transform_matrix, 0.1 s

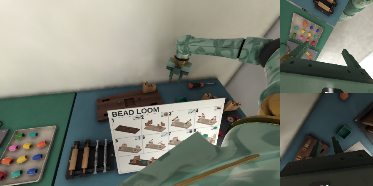R 431 -459 127, 0 0 -100, -85 -53 0, 36. L 342 310 310, -7 0 -100, -99 16 7, 110. Base. Head -31 50. Camera 104 -39 613, 55 -32 -77, -51 -86 0
right matrix: 0.527 -0.850 0.001 0.431 -0.850 -0.527 0.005 -0.459 -0.003 -0.003 -1.000 0.127; gripper: 0.036
left matrix: -0.157 -0.985 -0.066 0.342 -0.988 0.158 0.003 0.310 0.008 0.066 -0.998 0.310; gripper: 0.110
base: 0.000 0.000 0.000
head: -0.535 0.881

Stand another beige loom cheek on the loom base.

right matrix: 0.865 -0.503 0.000 0.389 -0.503 -0.865 0.006 -0.506 -0.003 -0.005 -1.000 0.131
left matrix: -0.157 -0.985 -0.066 0.342 -0.988 0.158 0.003 0.310 0.007 0.066 -0.998 0.310
head: -0.537 0.879
